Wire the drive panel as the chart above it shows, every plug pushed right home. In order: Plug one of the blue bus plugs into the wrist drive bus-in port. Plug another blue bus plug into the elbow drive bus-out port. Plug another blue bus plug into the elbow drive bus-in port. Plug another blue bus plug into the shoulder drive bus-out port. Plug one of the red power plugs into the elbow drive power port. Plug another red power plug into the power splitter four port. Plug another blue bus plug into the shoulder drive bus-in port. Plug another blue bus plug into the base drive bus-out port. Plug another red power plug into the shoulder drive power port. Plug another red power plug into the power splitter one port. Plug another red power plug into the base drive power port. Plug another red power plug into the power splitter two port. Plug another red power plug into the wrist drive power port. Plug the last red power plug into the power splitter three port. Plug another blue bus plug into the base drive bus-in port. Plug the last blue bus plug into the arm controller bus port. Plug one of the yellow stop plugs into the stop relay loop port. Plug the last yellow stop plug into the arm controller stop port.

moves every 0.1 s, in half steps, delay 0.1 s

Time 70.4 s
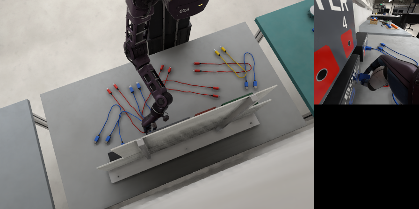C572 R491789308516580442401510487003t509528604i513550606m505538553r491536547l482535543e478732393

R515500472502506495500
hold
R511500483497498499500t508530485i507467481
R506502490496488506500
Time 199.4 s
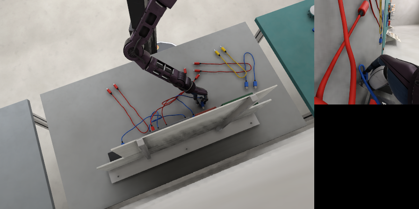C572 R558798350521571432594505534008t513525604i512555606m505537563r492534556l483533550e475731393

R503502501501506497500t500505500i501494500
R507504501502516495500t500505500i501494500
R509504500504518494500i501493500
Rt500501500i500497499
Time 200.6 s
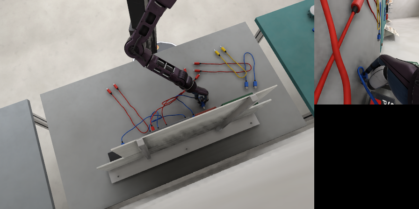C572 R559798350518571432597501526001t512529604i513550605m506537558r492533552l482533547e476736399

R508484503499502498500m500500497r500500498l500501498
R517474507t504522491i504477490r500500498
R523472515t503515495i502485494m500500498r500500498l500501498
R530474519t503512496i502488495m500500498r500501498
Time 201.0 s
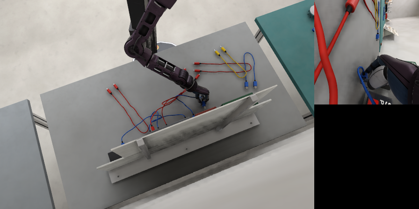C572 R561795350518571431597500525001t512529604i514550606m506537555r492533549l482534545e476737400

R531480518
R522488513i502488496m500501498l500501499
R513496507r499501499
hold
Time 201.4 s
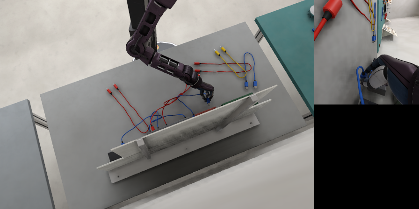C572 R565792353518571431597500525002t513529604i514550605m506537553r492534548l482535543e478739401

hold
hold
hold
R506496504496498513500r500501500
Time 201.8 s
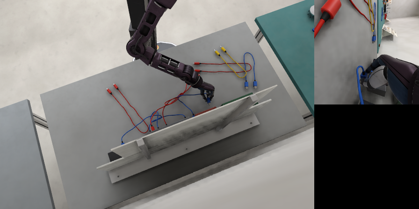C572 R565792353518571431597500525002t514529604i513550606m506538552r491535547l482535543e478739402

R511492503491494527500
R515488503489492535500
R517488503489494535500t501511497e530504476
R517488503489494535500e534506478
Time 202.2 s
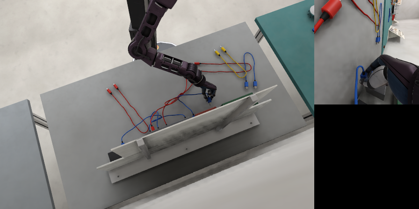C572 R567791353510569429595515528002t514529604i513550606m506538552r491536547l482535543e481739399

R515490503488494533500e536504475
R515490503489494535500t502513496e538498469
R515490503490494534500t501512496i501489496e541498470
R515488503490494534500e544498471
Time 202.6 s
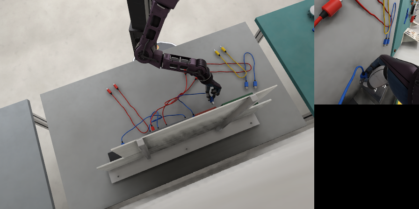C572 R569788353496564423586541529003t514528605i513550606m506538552r491536547l482535543e490739392

R513490504490494532500i502489496
R508492503493496522500
hold
hold
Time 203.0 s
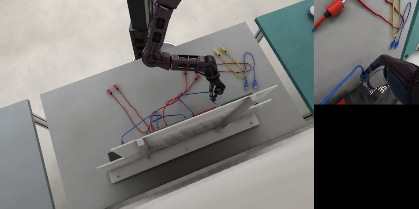C572 R571787353487558419576558529003t513528604i513550606m506538552r491536547l482535543e495739389

hold
hold
hold
hold
Re500482478
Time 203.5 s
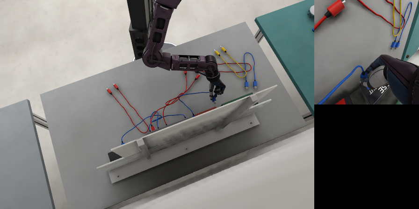C572 R571787353487558420576558530003t513528604i513550606m506538552r491536547l482535543e495739389

Re505454448
R503500501e511434429
Rt501513496i502487496e519426427
Rt501516494i502485494e526426433
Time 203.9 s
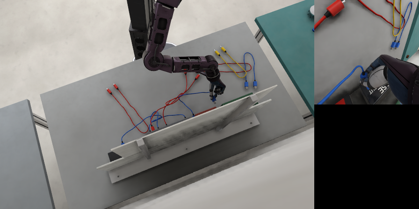C572 R571787353487558419576558529003t513528604i513550606m506538552r491536547l482535543e497729377

R501498502500500500500t502518493i503482493e530428440
Rt502520492i504480492e536432448
Rt502522490i504478490e536438457
Rt503524490i505477489e538442465
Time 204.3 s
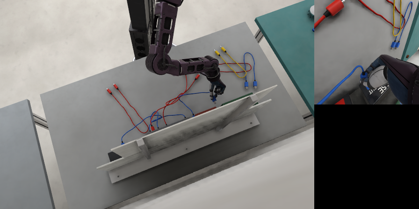C572 R571787353487558419576558529002t513529604i513550606m506538552r491536547l482535543e502719369

Rt502519493i504480492r500501499e536450473
Rt501513496i502486495e532458479
Rt501511496i502489496e529464483
Re527468486
